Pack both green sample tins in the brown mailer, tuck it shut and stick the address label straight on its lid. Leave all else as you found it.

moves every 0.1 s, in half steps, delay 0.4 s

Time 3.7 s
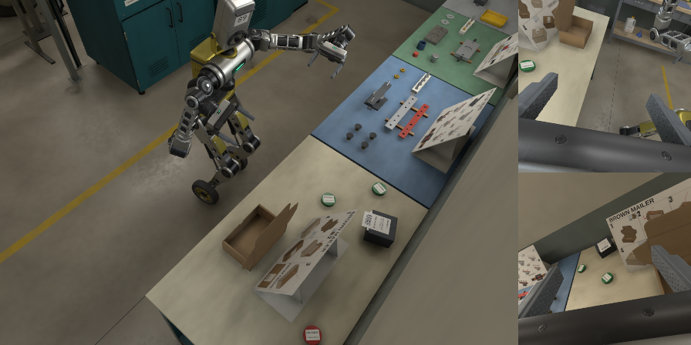C555 R506757473585525453447528420110e437812498 L588768576445541427420498560110e589794662

hold
hold
hold
hold
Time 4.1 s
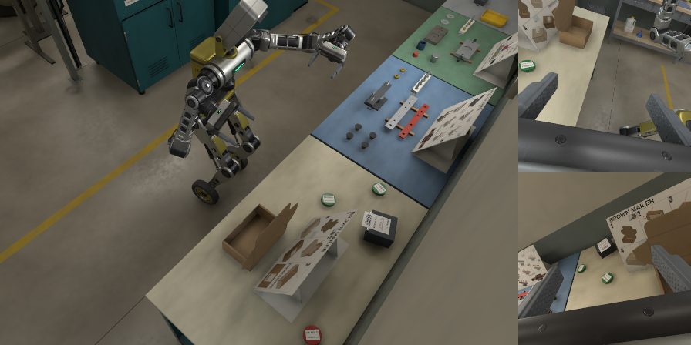C555 R506757473585525453447528420110e437812498 L588768576445541427420498560110e589794662

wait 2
B496500498
B490500494
B483500489
B476500486
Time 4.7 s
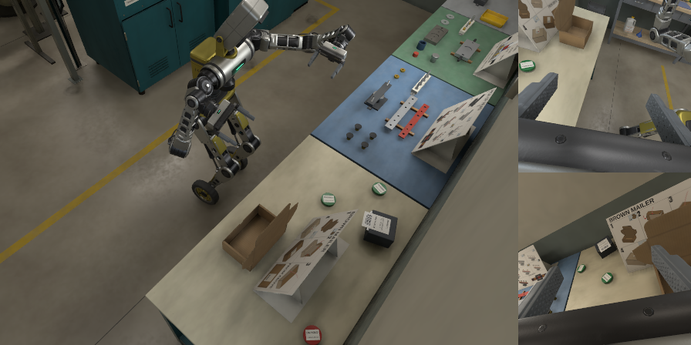C555 R506757473585525453447528420110e437812498 L588768576445541427420498560110e589794661

B470501482
B465501478
B459501475
B453501472
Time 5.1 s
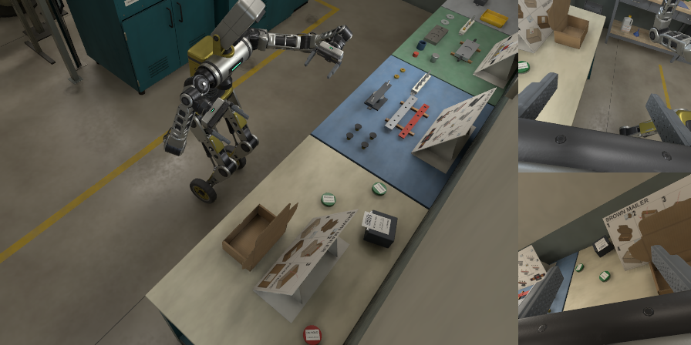C555 R498757476583525451445528421110e432812501 L583768577443541429421498562110e586794662

R496498502 B449501469
L498500501 B445502466
L499500498 B441502464
R498500501 B437502462
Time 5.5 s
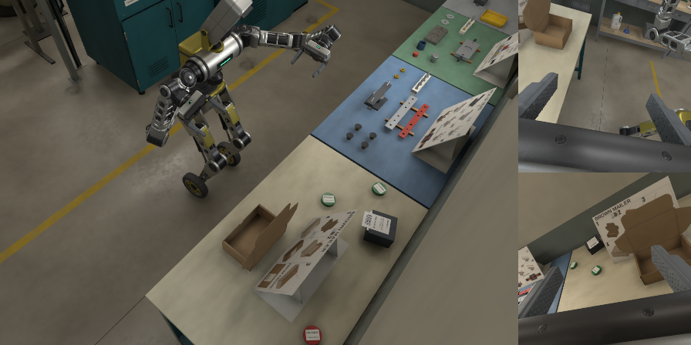C555 R474757484580525445440528425110e411812513 L566768579438541433426498567110e576794663

B434502460
B432503459
B430503458
B429503457
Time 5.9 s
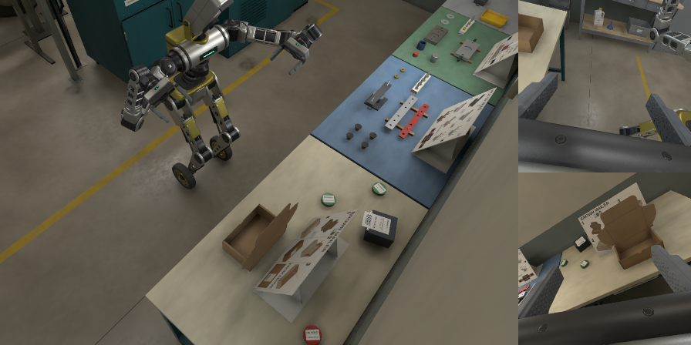C555 R439757499574525437432528432110e380812534 L540768584431541440433498575110e560794666

B429503456
B430503457
B430503458
B431502458
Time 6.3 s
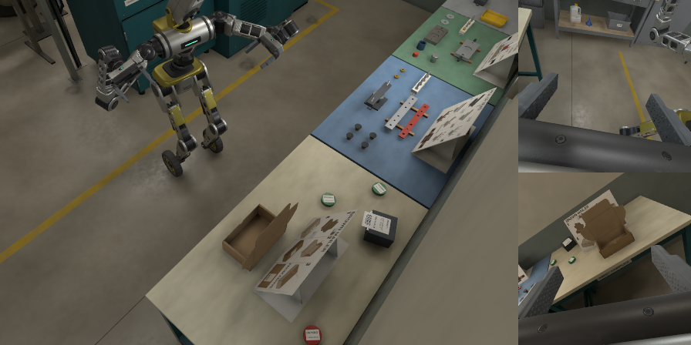C555 R398757523565525428424528441110e346812565 L510768594424541449444498582110e541794673

B434502459
B437502461
B439502463
B443502465
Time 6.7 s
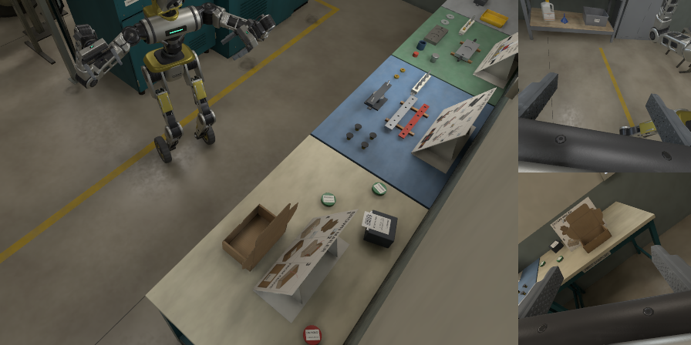C555 R361757553555525420417528452110e314812601 L480768608418541460455498589110e522794682

B447502468
B452502471
B457501474
B463500477
